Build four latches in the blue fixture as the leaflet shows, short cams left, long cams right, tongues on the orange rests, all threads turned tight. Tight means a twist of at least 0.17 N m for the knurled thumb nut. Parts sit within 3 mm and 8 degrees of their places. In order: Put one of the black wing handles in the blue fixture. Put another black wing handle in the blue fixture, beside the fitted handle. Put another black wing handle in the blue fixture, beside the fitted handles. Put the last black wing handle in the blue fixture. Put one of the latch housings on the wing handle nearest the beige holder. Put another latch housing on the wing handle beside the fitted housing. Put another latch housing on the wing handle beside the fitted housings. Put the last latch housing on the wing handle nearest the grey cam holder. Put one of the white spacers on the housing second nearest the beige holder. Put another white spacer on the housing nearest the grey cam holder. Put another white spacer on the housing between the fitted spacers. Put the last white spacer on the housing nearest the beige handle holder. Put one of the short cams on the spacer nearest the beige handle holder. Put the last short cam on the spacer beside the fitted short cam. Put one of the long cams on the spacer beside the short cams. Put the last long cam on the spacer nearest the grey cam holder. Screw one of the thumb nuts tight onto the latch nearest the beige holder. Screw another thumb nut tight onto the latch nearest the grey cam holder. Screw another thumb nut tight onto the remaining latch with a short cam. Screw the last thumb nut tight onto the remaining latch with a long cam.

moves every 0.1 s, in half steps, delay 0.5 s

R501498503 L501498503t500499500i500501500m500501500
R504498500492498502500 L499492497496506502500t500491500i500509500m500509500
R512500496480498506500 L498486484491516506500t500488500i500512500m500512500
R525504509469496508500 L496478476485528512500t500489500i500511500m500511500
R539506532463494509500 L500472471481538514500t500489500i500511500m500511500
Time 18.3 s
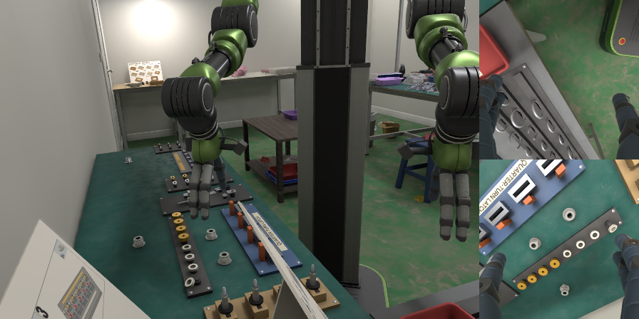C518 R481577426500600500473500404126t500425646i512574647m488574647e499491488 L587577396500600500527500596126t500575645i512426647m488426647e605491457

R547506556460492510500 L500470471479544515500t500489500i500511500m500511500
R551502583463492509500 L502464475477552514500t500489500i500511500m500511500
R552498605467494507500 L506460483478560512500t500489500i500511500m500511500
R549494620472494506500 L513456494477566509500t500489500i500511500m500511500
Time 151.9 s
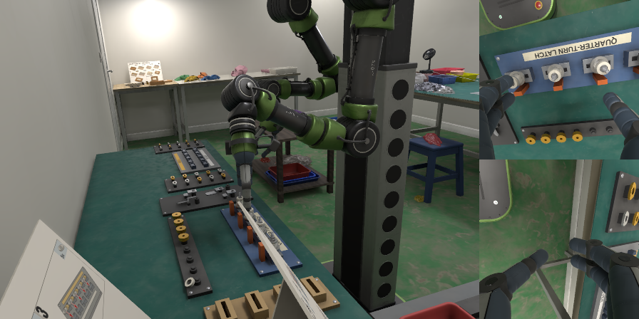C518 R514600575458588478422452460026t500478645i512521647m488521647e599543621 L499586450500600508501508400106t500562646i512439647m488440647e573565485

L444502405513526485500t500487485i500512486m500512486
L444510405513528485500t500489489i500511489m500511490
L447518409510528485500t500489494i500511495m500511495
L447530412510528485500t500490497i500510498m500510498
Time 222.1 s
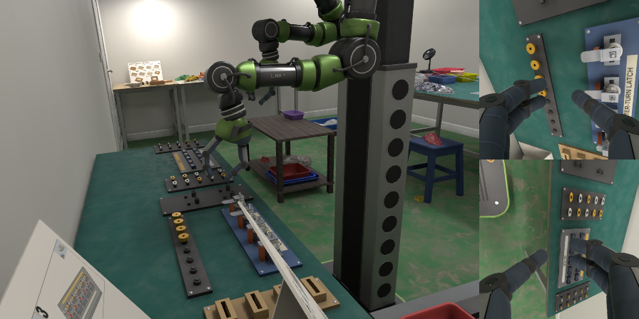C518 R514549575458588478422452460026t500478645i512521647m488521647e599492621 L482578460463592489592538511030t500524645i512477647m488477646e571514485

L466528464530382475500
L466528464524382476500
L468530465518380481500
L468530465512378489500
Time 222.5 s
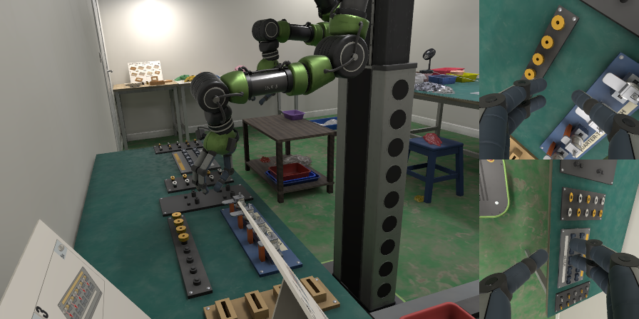C518 R514549575458588478422452460026t500478645i512521647m488521647e599492621 L477584454472595487561528574030t500524645i512477647m488477646e561511479

L468530465506376495500
L468530465503376500500
L470530467500380503500
L471528468499390504500
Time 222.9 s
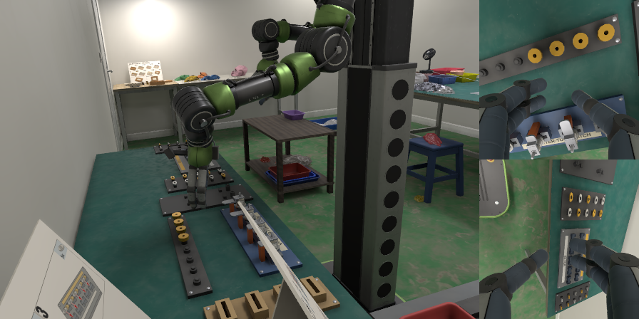C518 R514549574458588478422452460026t500478645i512521647m488521647e599492621 L471589448494600493500507600030t500524645i512477647m488477646e548506471

L478522475498412503500
L483514483498438503500
L491508491496464502500
hold
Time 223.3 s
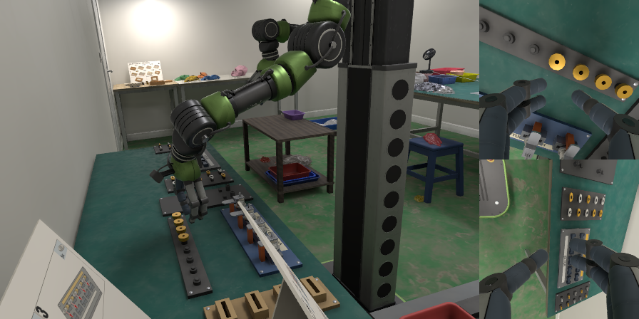C518 R514549574458588478422452460026t500478645i512521647m488521647e599492621 L465595442503600499434503575030t500524645i512477647m488477646e545504467

hold
L502498501
hold
hold
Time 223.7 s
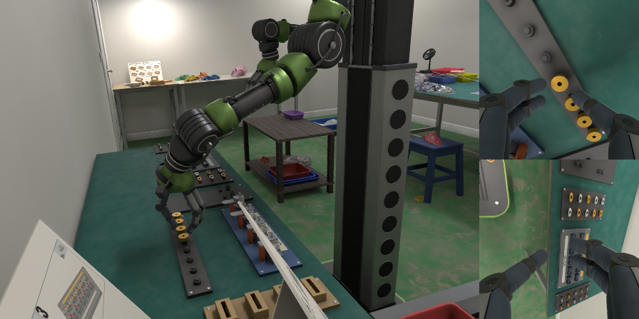C518 R514549574458588478422452460026t500478645i512521647m488521647e599492621 L461599437502600501404502529030t500524645i512477647m488477646e545504468

hold
hold
L503496500
hold
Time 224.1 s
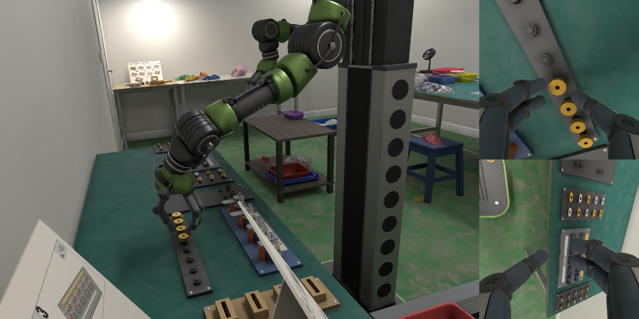C518 R514549574458588478422452460026t500478645i512521647m488521647e599492621 L460599437502600500402502522030t500524645i512477647m488477646e545504469

hold
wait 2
L503510502
L503522502
L503530502
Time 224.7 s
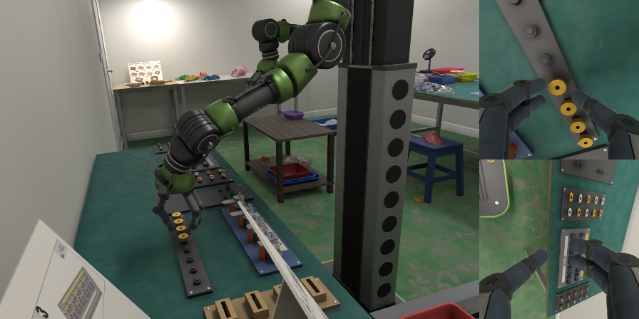C518 R514549574458588478422452460026t500478645i512521647m488521647e599492621 L460599437502600499402502522030t500524645i512477647m488477646e545505469

L502530501
L503520502
hold
hold
hold
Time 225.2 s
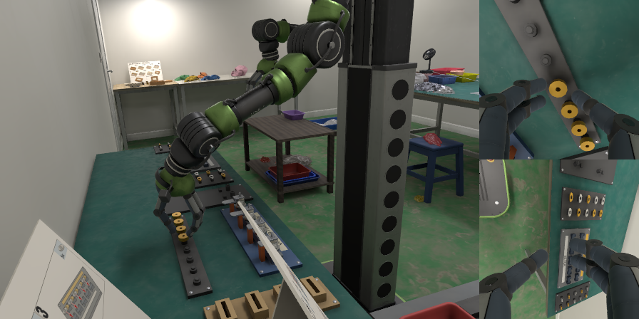C518 R514549574458588478422452460026t500478645i512521647m488521647e599492621 L460601437502600499402502522030t500524645i512477647m488477646e545504468

hold
Lt500496500i500505500m500504500
Li500506500
Lt500495500m500504500
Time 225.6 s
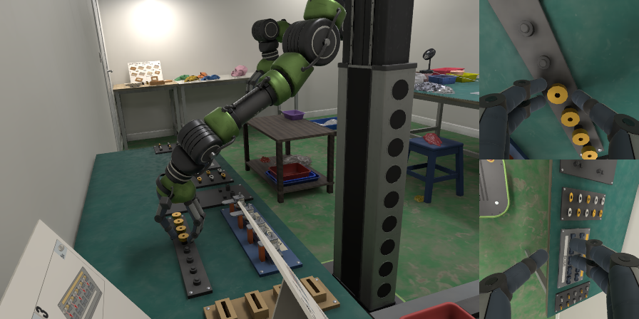C518 R514549574458588478422452460026t500478645i512521647m488521647e599492621 L460605437502600499402502522030t500524645i512477647m488477646e542502467

Lt500495500i500506500m500505500
Lt500495500i500506500
Lt500501500i500501499m500505500
Lt500501500m500505500
Lt500497499i500504499m500501500
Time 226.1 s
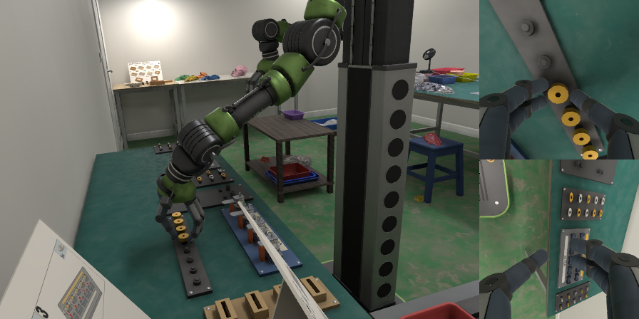C518 R514549574458588478422452460026t500478645i512521647m488521647e599492621 L460605437502600499402502522023t500521645i512481647m488480646e542503467

Lt500492498i500506499m500501499
hold
Lt500492497i500506498m500503498
Li500507498
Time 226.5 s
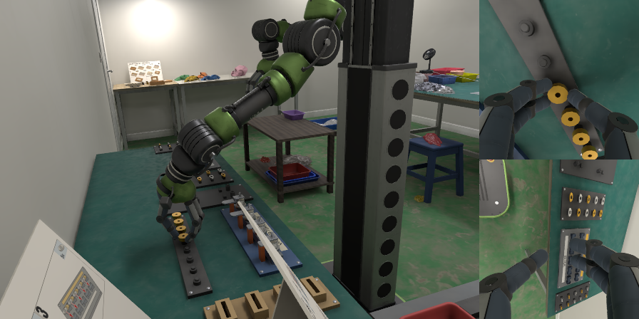C518 R514549574458588478422452460026t500478645i512521647m488521647e599492621 L460605437502600499402502522019t500519646i512483648m488483647e542503467

Lt500494498m500504499
hold
L500496500
L500478500
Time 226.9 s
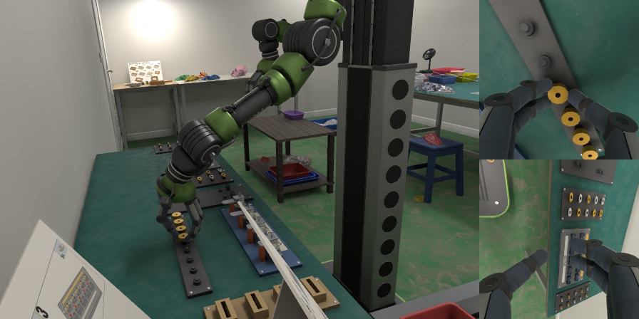C518 R514549574458588478422452460026t500478645i512521647m488521647e599492621 L460605437502600499402502522017t500518646i512484647m488484647e542503467

L503454500
L512424496500496500500
L526400491500492500500
L545388485500484500500t500493498i500508497m500505498
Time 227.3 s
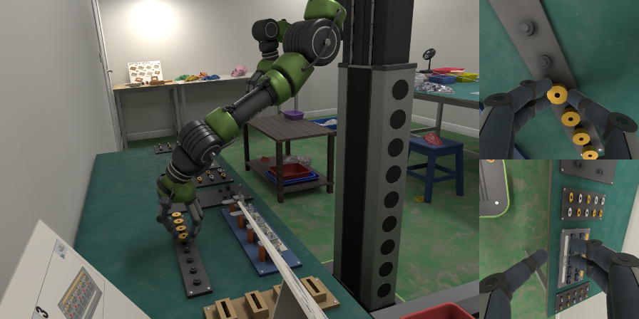C518 R514549574458588478422452460026t500478645i512521647m488521647e599492621 L460605437502600499402502522017t500517645i512483647m488484646e542503467

L561390479500476500500t500492497i500509497
L578404472500468500500t500491497m500506498
L593420465500462500500
L606444460501456498500
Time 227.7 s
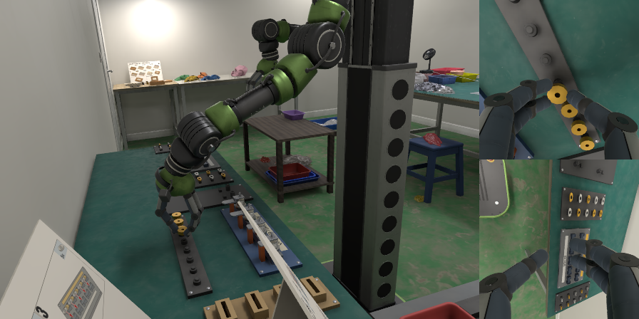C518 R514549574458588478422452460026t500478645i512521647m488521647e599492621 L461599437502600500402502521017t500517645i512483647m488484646e546505469

L613464457501452498500
L619488456501450498500
L619508456498448499500
L615530458498448499500
